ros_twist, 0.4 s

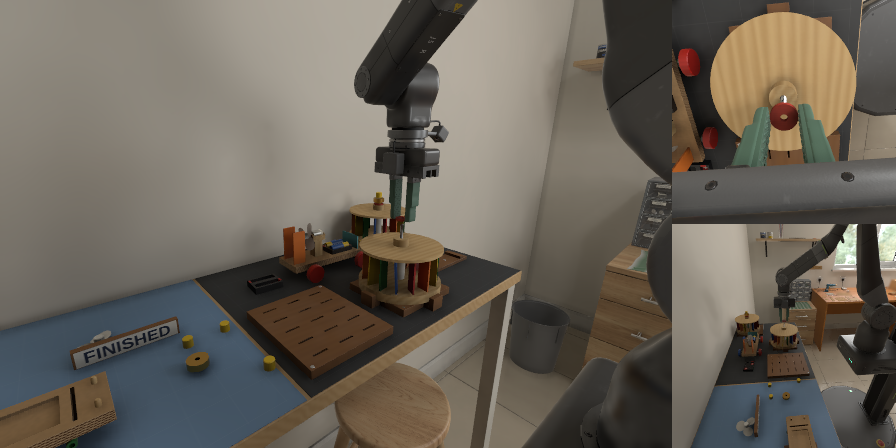R 491 -142 962, 0 0 -100, -100 -2 0, 24. Base. Camera 93 339 1117, 75 -60 -28, -63 -78 0

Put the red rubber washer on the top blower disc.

twist: {linear: {x: 0.000, y: -0.002, z: -0.027}, angular: {x: 0.00, y: 0.00, z: 0.00}}
gripper: {position: 0.022}
cmd_vel: {linear: {x: 0.000, y: 0.000}, angular: {z: 0.000}}
